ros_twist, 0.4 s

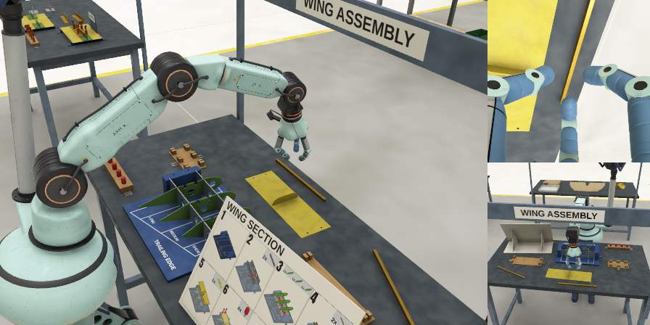R 666 -34 132, 20 9 -98, 95 -25 17, 34, tips 0 -25 146, 21 13 146, -21 13 146. Base. Camera -125 -1073 939, 42 73 -54, 87 -50 1

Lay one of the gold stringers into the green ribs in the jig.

twist: {linear: {x: 0.087, y: 0.108, z: -0.108}, angular: {x: -0.24, y: 0.19, z: 0.51}}
gripper: {position: 0.034}
thumb: {thumb_x: 0.000, thumb_y: 0.000, thumb_z: 0.000}
index: {index_x: 0.000, index_y: 0.000, index_z: 0.000}
middle: {middle_x: 0.000, middle_y: 0.000, middle_z: 0.000}
cmd_vel: {linear: {x: 0.000, y: 0.000}, angular: {z: 0.000}}
